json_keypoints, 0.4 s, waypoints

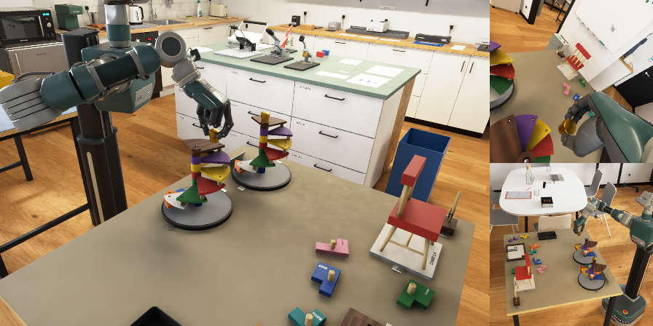R 474 -320 275, 0 0 -100, 100 -8 0, 21, tips 15 27 124, 23 63 125, 5 63 125, -10 43 56, -22 42 51. Base. Camera 702 -1095 623, -16 86 -48, 98 21 4
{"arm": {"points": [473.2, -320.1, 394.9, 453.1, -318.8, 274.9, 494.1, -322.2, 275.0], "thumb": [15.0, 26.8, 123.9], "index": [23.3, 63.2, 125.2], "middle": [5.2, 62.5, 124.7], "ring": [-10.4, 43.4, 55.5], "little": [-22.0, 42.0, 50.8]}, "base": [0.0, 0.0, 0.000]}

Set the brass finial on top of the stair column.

{"arm": {"points": [409.4, -287.1, 374.6, 396.7, -290.6, 254.6, 422.4, -284.1, 254.7], "thumb": [17.5, 52.8, 114.8], "index": [21.4, 47.7, 119.3], "middle": [5.7, 50.6, 119.7], "ring": [-10.6, 43.7, 55.2], "little": [-21.3, 41.2, 51.1]}, "base": [0.1, 0.1, 0.000]}
